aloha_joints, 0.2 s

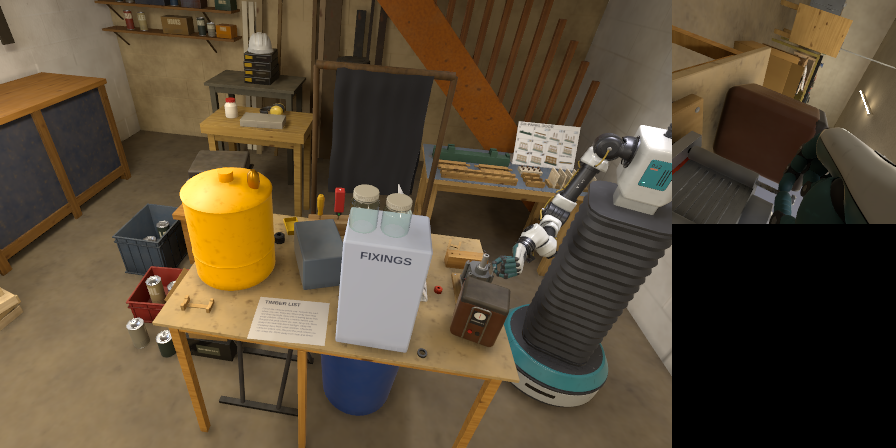R joints 11 14 89 -20 -33 -43, 578 -414 152, 50 -78 -37, 84 54 -3, 0, tips 18 37 106, 19 51 108, 7 45 63, -10 43 56, -22 42 51. Torso joints 410. Base. Camera 1763 -425 1038, -72 -39 -57, -51 86 5
[0.185, 0.239, 1.550, -0.345, -0.568, -0.747, 0.00, 0.018, 0.037, 0.106, 0.019, 0.051, 0.108, 0.007, 0.045, 0.063, -0.010, 0.043, 0.056, -0.022, 0.042, 0.051, 0.410, 0.000, 0.000, 0.000]

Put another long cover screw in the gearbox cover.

[0.178, 0.232, 1.493, -0.392, -0.508, -0.700, 0.00, 0.018, 0.042, 0.104, 0.020, 0.046, 0.104, 0.007, 0.045, 0.063, -0.010, 0.043, 0.056, -0.021, 0.042, 0.051, 0.410, 0.000, 0.000, 0.000]
